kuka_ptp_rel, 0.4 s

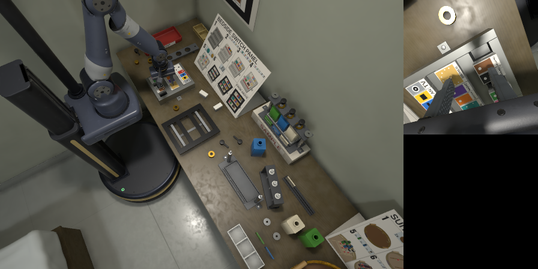R joints 2 28 124 1 28 100, 334 -7 96, 0 0 -100, -98 21 0, 57. Torso joints 540. Base. Camera 132 -761 1122, 19 37 -91, 86 -51 -3

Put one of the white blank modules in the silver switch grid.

PTP_REL {A1 6.98, A2 6.17, A3 -12.44, A4 -0.42, A5 6.21, A6 17.85}
